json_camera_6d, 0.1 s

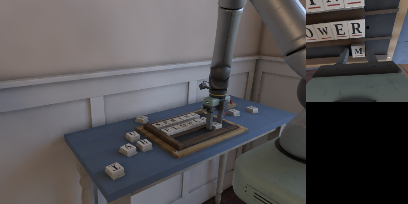R 253 93 940, -1 95 31, 82 -17 55, 52. Base. Camera 1212, 1 -95 -31
{"arm": {"position": [0.253, 0.093, 0.940], "rotation": [-0.578, -0.263, 0.772, 0.816, -0.170, 0.553], "gripper": 0.052}, "base": [0.000, 0.000, 0.000]}

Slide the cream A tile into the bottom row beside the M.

{"arm": {"position": [0.249, 0.077, 0.932], "rotation": [-0.593, -0.260, 0.762, 0.805, -0.175, 0.567], "gripper": 0.052}, "base": [0.000, 0.000, 0.000]}
